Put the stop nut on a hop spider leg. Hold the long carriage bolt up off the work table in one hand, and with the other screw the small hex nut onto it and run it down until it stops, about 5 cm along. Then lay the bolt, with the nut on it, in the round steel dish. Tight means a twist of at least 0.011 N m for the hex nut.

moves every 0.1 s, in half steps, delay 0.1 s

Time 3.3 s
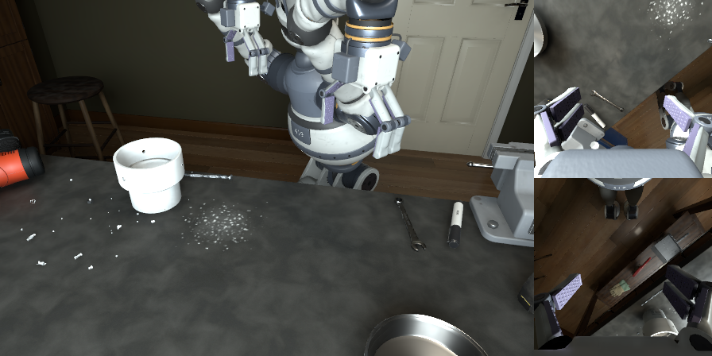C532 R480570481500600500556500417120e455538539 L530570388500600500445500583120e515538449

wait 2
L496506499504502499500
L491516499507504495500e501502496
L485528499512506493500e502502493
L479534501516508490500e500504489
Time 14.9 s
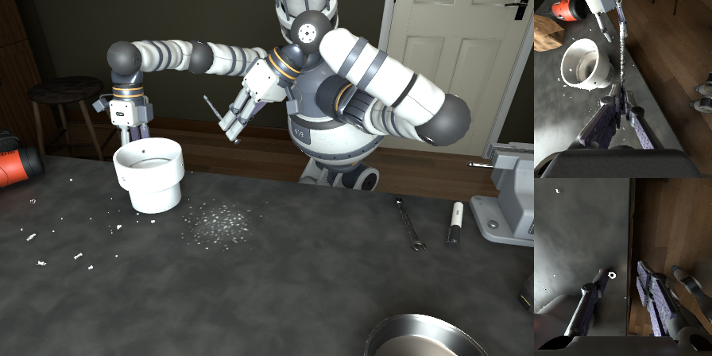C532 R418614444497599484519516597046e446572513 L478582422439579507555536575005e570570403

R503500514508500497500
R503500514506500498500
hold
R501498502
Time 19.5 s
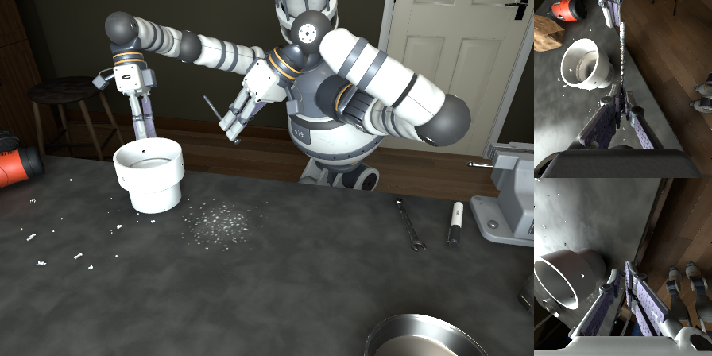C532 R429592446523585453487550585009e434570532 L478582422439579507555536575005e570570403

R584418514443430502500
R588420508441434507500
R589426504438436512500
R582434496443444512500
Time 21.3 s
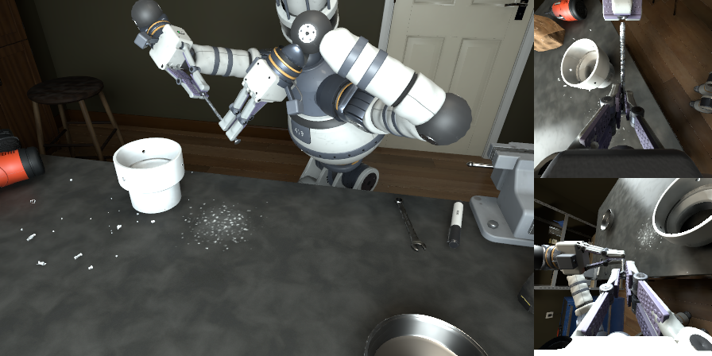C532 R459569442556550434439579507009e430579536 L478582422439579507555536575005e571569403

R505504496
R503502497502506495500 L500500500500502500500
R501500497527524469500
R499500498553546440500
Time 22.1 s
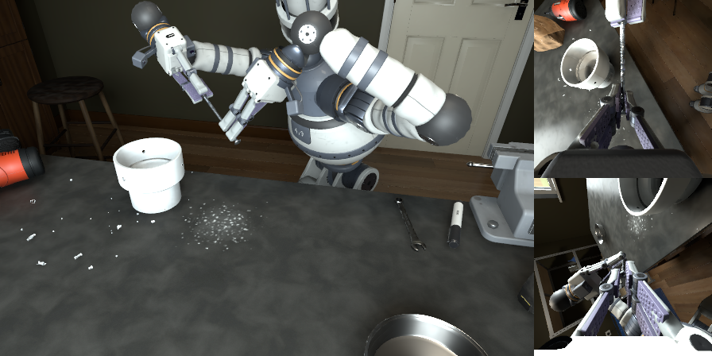C532 R460570441557549434501580561009e430574538 L478582422439579507555536575005e570569403

R500500500570562419500
R500502500570562419500
R500500500570560419500
R500502500570560419500e505478509
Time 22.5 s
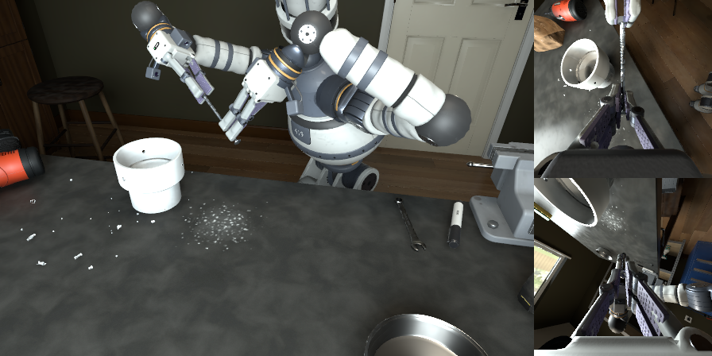C532 R460570441557550434557534575009e430571540 L478582422439579507555536575005e570570403

R500502500569560421500
R500502500569560421500
R502500499569562421500
R502500499570562419500e510474509
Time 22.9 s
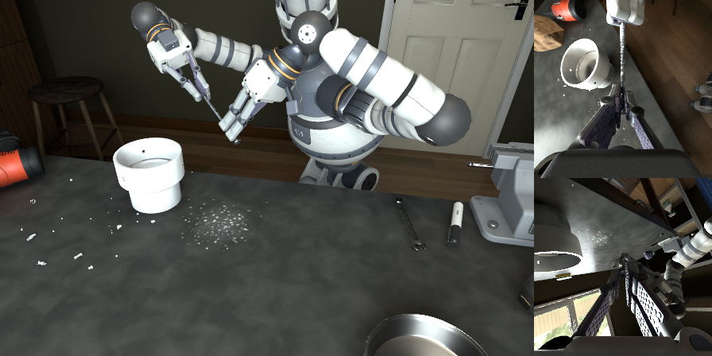C532 R460570441557550434582462542009e432566542 L478582422439579507556536575005e570570403

R502500499570562419500
R500500500570562419500
R501500502570562419500
R503500501569562420500
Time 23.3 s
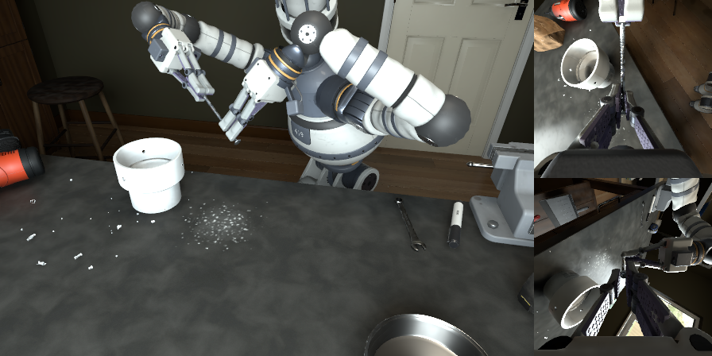C532 R460570441557550435543414472009e435558544 L478582422439579507555536575005e570570403

R502500499569562420500e513476506
R502500499569560421500
R502500499569560420500
R502500499570562419500
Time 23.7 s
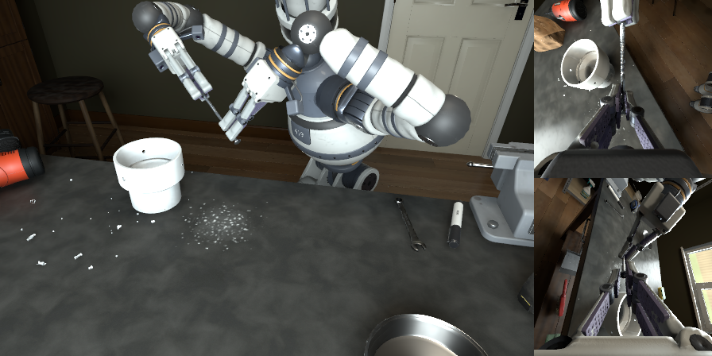C532 R460570441557550434475434429009e438553545 L478582422439579507555536575005e570570403

R502500499570562419500
R502498499571562421500
R500500500571562421500e520476497
R499500498570562419512
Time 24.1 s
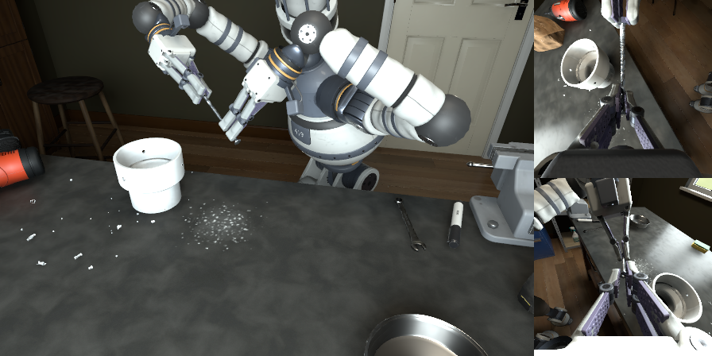C532 R460570442557550434424500435009e442547545 L478582422439579507556536575005e570570403

R499500498570562417500
R499498498566558423500
R502498499542538453500
R500500500518516480500
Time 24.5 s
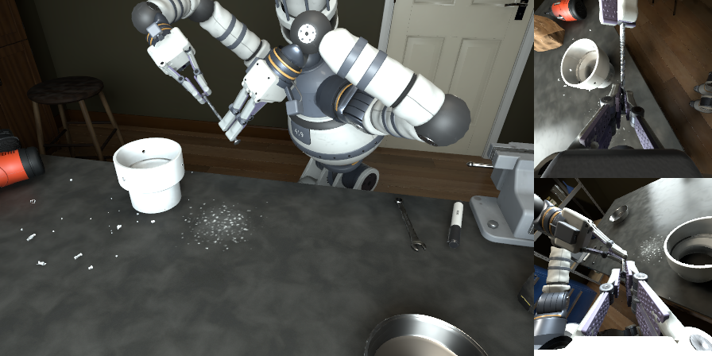C532 R460570441557549434425564483016e447543544 L478582422439579507555536575005e570570403

hold
hold
hold
hold
hold
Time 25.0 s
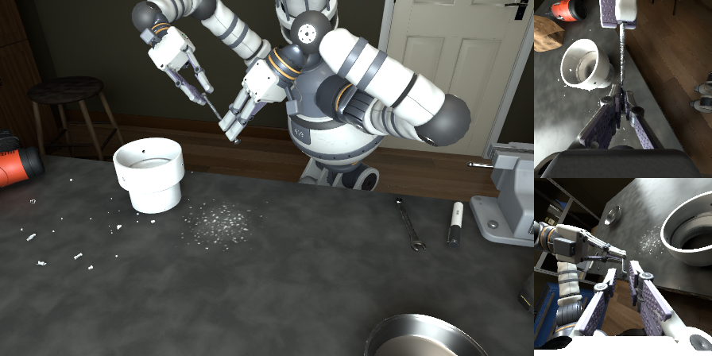C532 R460570441557550434427567488021e447543544 L478582422439579507556536575005e570570403

R502500499474476533500
R502502499445452565500
R502502499430438581500
R500502500428436584500
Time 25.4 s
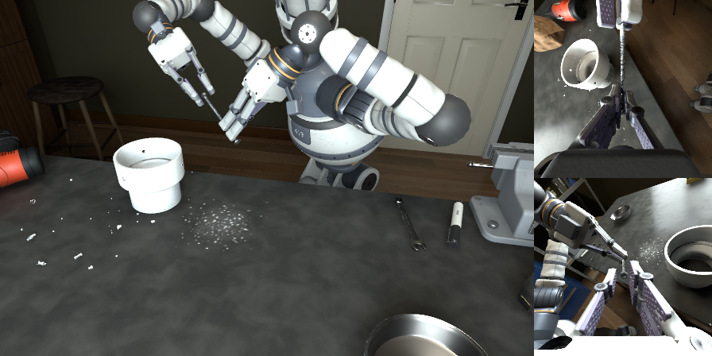C532 R461570441557550435418529451021e444546544 L478582422439579507556536575005e570570403

R500500500426436584500e472532504
R500500500428438582500
R498502501428438582500
R500502500428438584500
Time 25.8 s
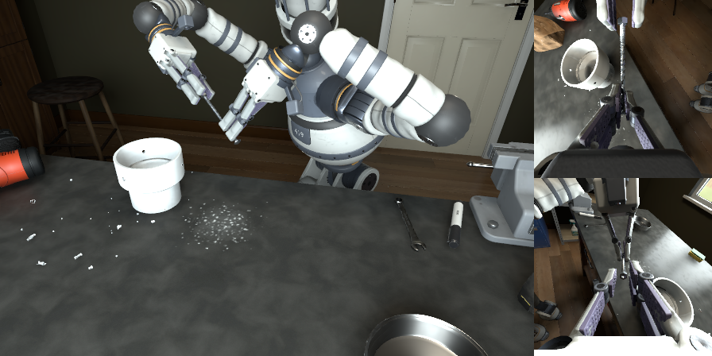C532 R461570441557550434445463425021e440550545 L478582422439579507556536575005e570570403

R499502498428436584500
R501500497428436584500e480534492
R499502498428436584500
R499500498426436584500
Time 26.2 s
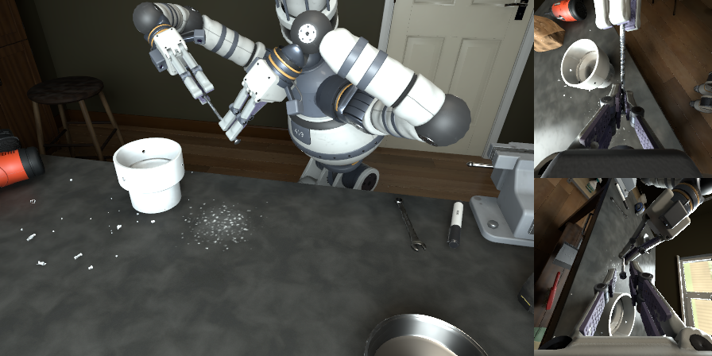C532 R461571441557550434522414454021e435558544 L478582422439579507556536575005e570570403

R499502498428436584500
R499500498428438584500
R501500497428436584500e488536490
R502500499428436584500
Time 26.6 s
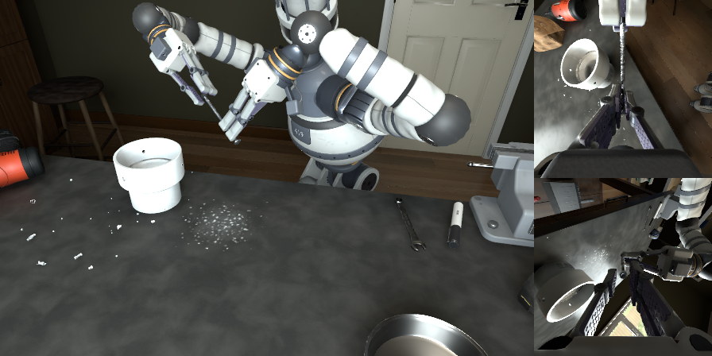C532 R461571441557550434576437517021e433564542 L478582422439579507556536575005e570570403

R501500497428436584500
R502500499428438582500
R502500499428438582500
R500500500428438584500e493530488
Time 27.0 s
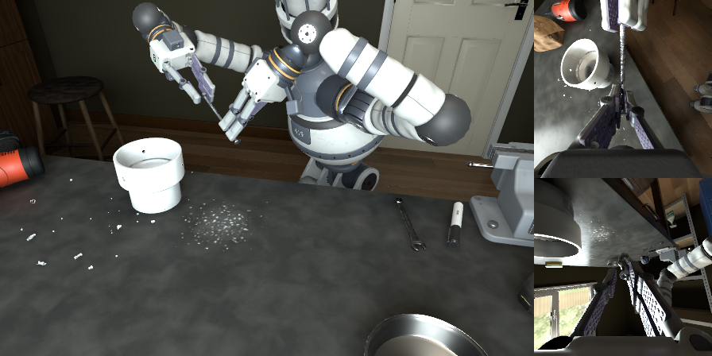C532 R461571440557550434577497564021e431568541 L478582422439579507556536575005e570570403

R499500498428438584500
R500500500428436584500
R502500499428436584500
R502500499428436584500
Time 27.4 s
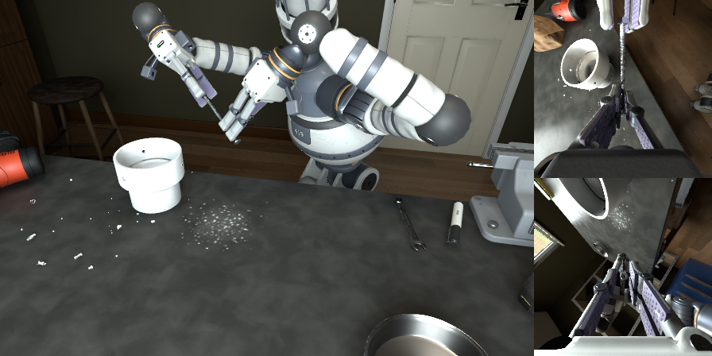C532 R461571440557550434517571568021e430574537 L478582422439579507556536575005e570570403

R502500499428436584500e500524483
R500500500428438584479
R501500502426436584500
R503500501437444572500
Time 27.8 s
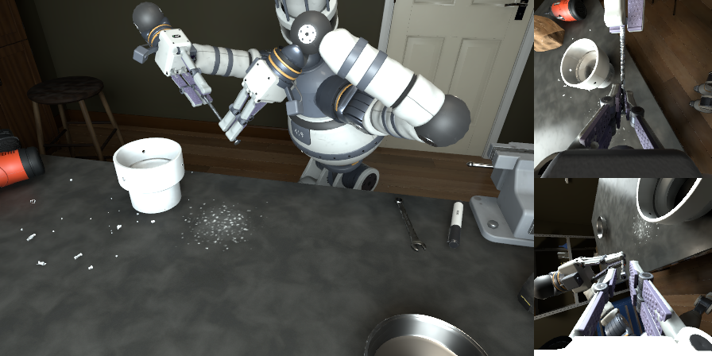C532 R461571440557550434447583518020e430579535 L478582422439579507556536575005e570570403

R502502499483486519500e501508496
R499502498536532459500 L500500500
R499500498566558425500
R499502498572564416500
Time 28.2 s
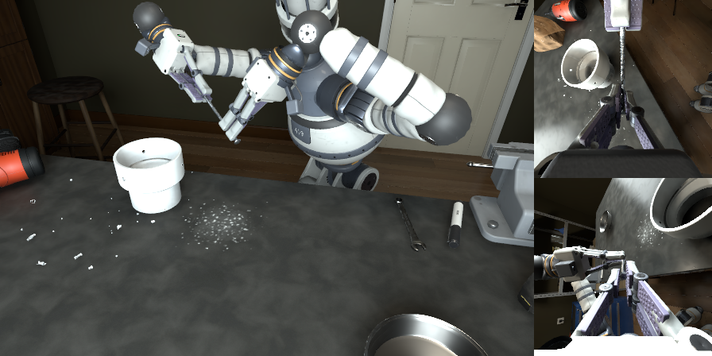C532 R461571440557550435460586531010e430578535 L478582422439579507556536575005e570569403

R500500500574564416500e500480513
R500500500572562416500
R500500500572562416500
R500500500572564418500e503478508
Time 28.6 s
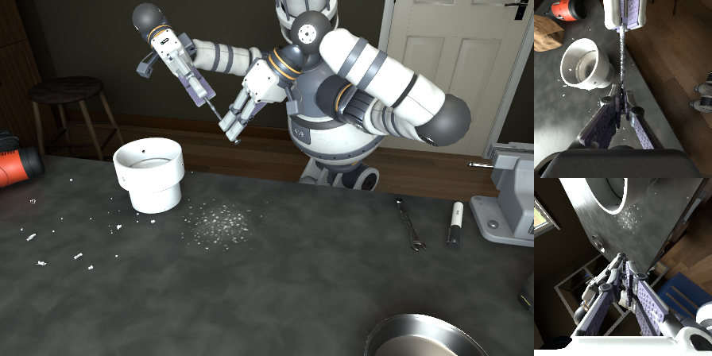C532 R461571440557549435523567571010e430575537 L478582422439579507556536575005e570570403

R500500500574564418500
R500502500574564416500
R500502500574564416500
R500502500572564416500
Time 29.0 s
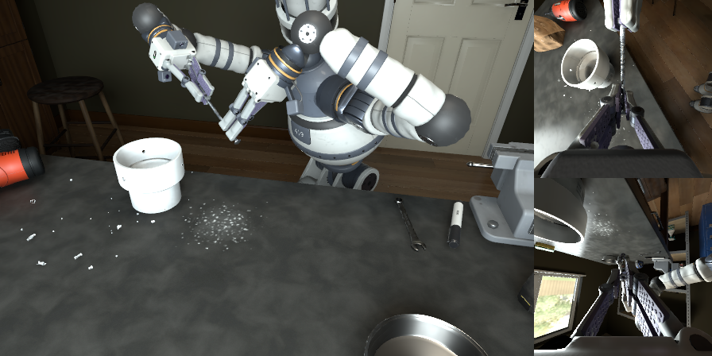C532 R461571440557550434576499565009e431570540 L478582422439579507556536575005e570570403

R500500500572564416500e507472508
R502500499572564416500
R502500499572562416500
R502500499574564416500
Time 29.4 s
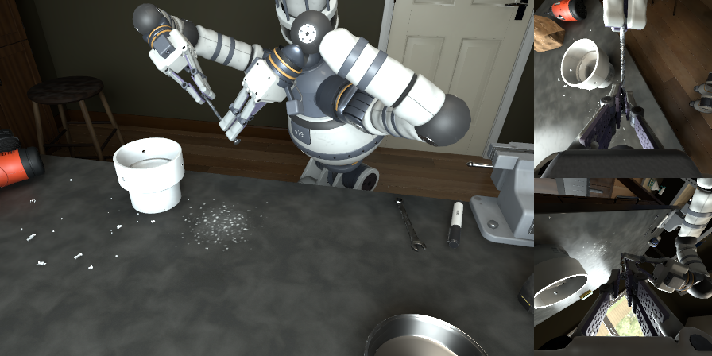C532 R461571440557549434567426503009e433563543 L478582422439579507555536575005e570570403

R500500500574562418500e513474506
R500500500572564418500
R502502499572564416500
R503500501572564416500
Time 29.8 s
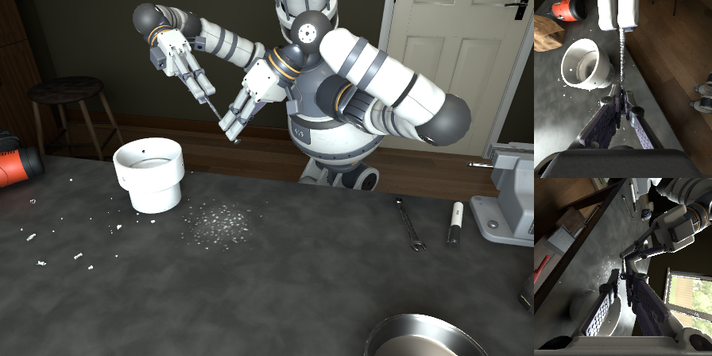C532 R461571440557550434515415449009e435559544 L478582422439579507555536575005e570570403

R502500499572562416500
R502500499572562418500
R502500499572564418500e521472499
R502498499574564418500
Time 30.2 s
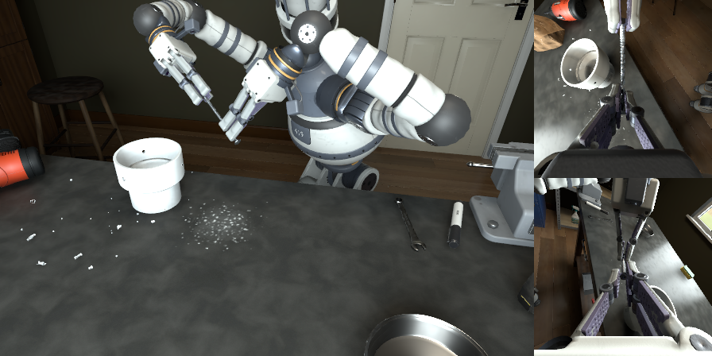C532 R461571440557550434440470426009e440551545 L478582422439579507555536575005e570570403

R500500500574564416500
R500498500572562416511
R500500500572564416500
R501500497568560424500 L500500500501500502500
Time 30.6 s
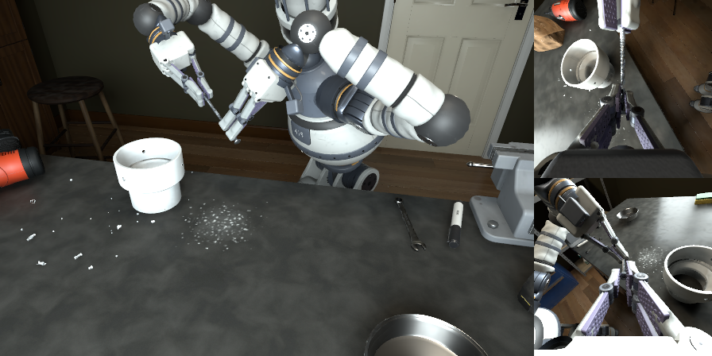C532 R461571440557549434418536456009e443547544 L478582422439579507556536575005e570570403

R501500497545540449500
hold
R498500501503502497500
hold
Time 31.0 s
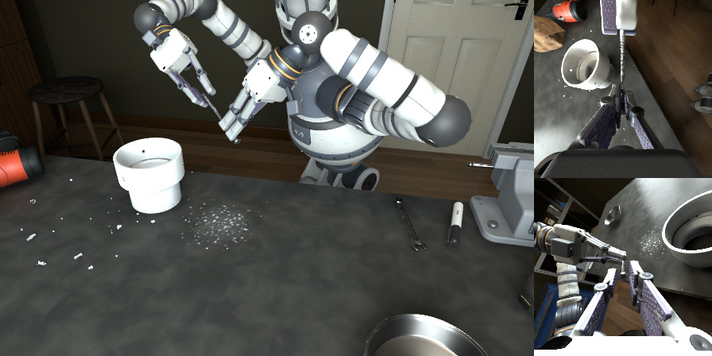C532 R461571440557550434427567488021e447543543 L478582422438578507555537575005e570570403

hold
hold
hold
R500500500472476534500e483512506
R501500502443452566500
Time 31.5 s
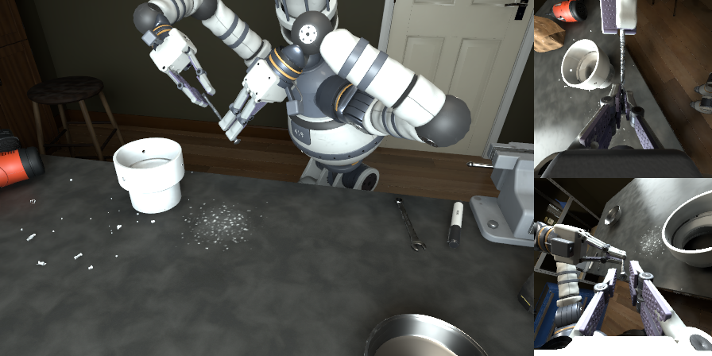C532 R461571440557550435423561480021e446544543 L478582422438578507555537575005e570570403

R498500501430438581500
R501502502428436584500
R500500500426436584500
R500502500428438584500
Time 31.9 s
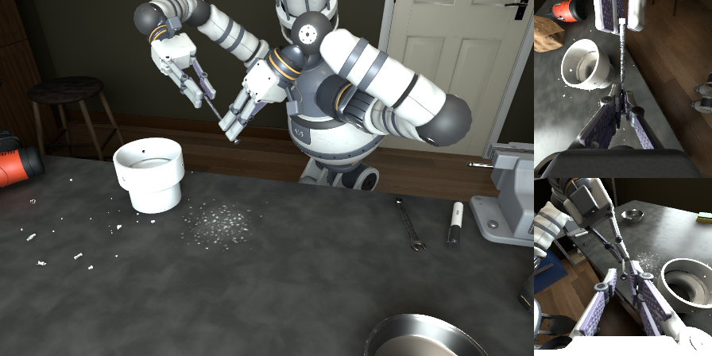C532 R461571440557550434428491431021e441549545 L478582422438578507555536575005e571570403

R498502501428438584500e474534499
R500500500428436584500
R498500501428436584500
R500500500428436584500
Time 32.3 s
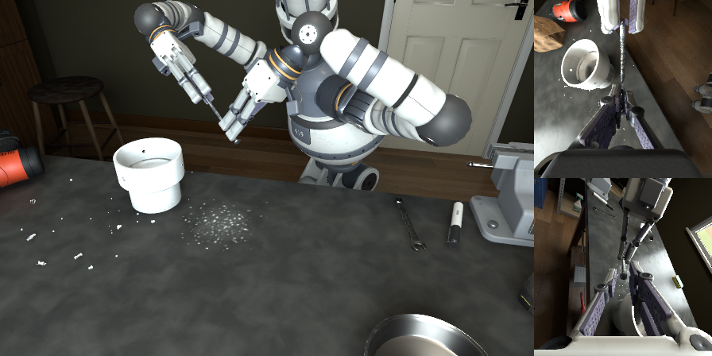C532 R461571440556550434477433430021e438554545 L478582422438578507555537575005e571570403

R500502500430436581500
R499500498428436584500
R497500499428438584500e484536491
R500500500428438584500
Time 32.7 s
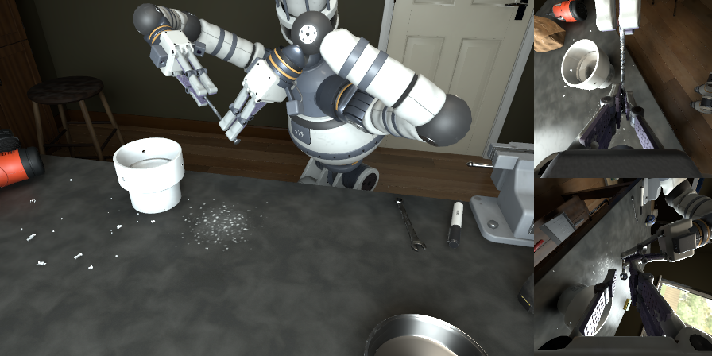C532 R461571440557550434554418484021e434561543 L478582422438578507555537575005e571570403

R499500498428436584500
R499498498426434584500
R499500498428436584500
R502500499428436584500
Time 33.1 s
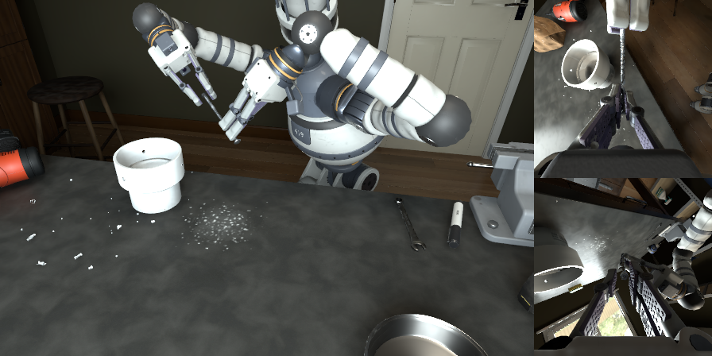C532 R461571440557550435582469547021e432567541 L478582422438578507555537575005e570570403

R502498499428436584500e493532488
R502500499428438582500
R500500500428438582500
R500500500428436584500
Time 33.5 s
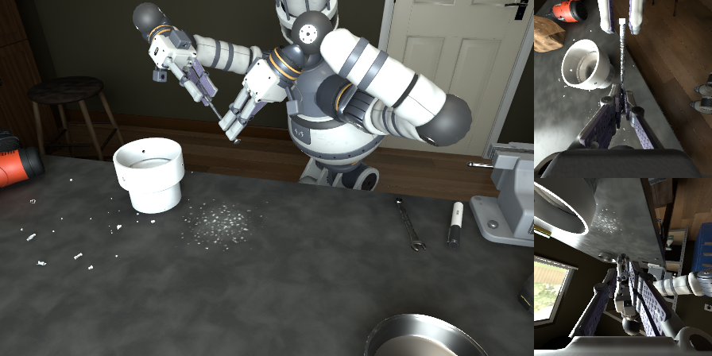C532 R461571440557550434550543575021e430573538 L478582422438578507555536575005e571570403

R502498499428436584500
R502500499428436584500e499528485
R503500501426436584500
R501500502426436584480
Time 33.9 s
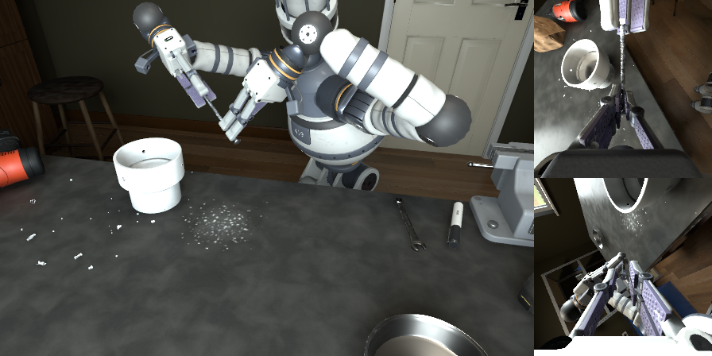C532 R461571440557550435480585548021e430577536 L478582422438578507555536575005e570570403

R503498501426436584500
R500502500437446572500
R499502498485486518500e501508497
R499500498536532459500
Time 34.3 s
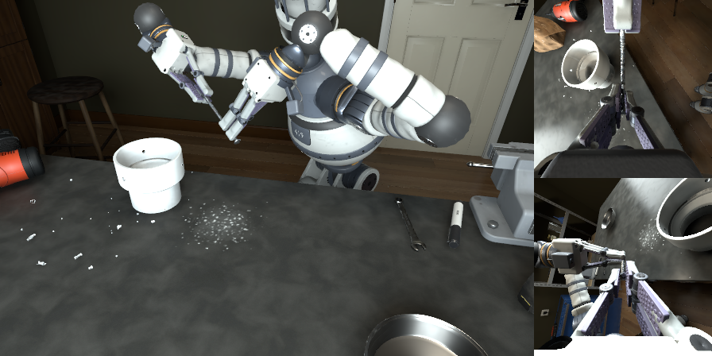C532 R461571440557550434436577503009e430580534 L478582422438578507555537575005e570570403

R500500500566558425500
R498500501572564416500e500480511
R498500501572564416500
R497500499572562416500
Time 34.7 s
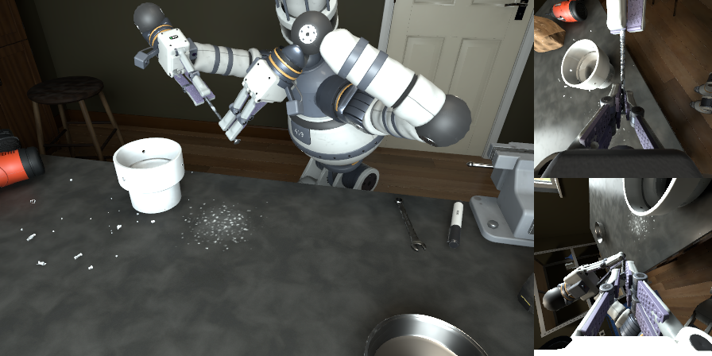C532 R461571440557550434496581558008e430576537 L478582422438578507555537575005e571570403

R500502500574564416500e500480511
R500500500574564416500
R500500500572562418500
R498500501572562416500
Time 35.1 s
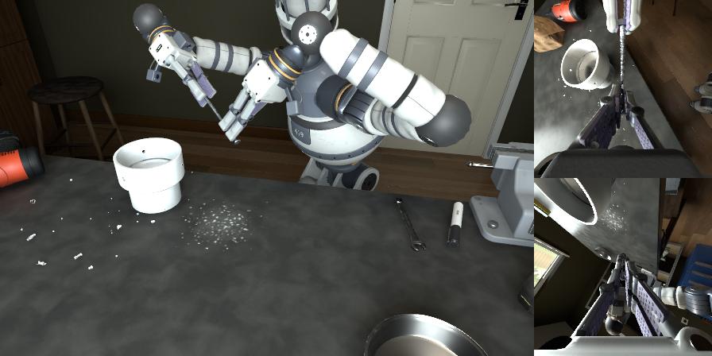C532 R461571440557550435561528574008e431571539 L478582422438578507555536575005e570570403

R498500501572564418500e505476513
R501502502574564418500
R501500502574564416500
R500502500574564416500
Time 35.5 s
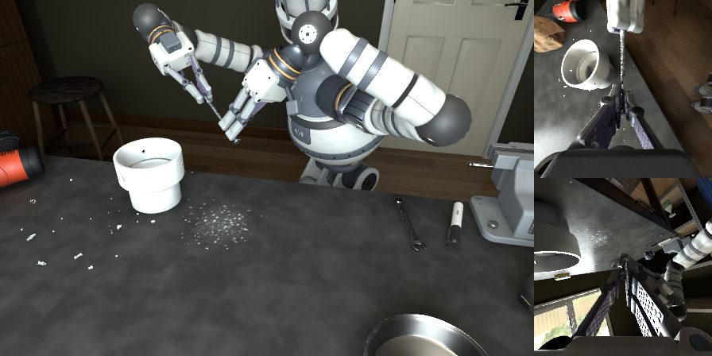C532 R461571440557550434581454535008e432566541 L478582422438578507555537575005e571570403

R500500500572562416500
R500500500572564416500e510474509
R501500502572564418500
R501500502572562416500
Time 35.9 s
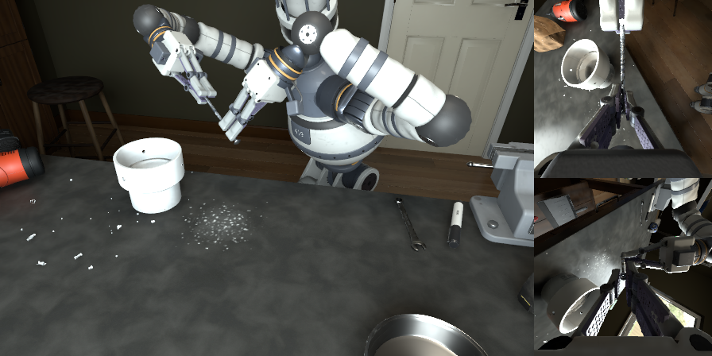C532 R461572440557549434541414470008e434560543 L478582422438578507555536575005e570570403

R501498502572562416500
R501500502572562418500
R502498499572562418500e518470504
R502500499574564418500
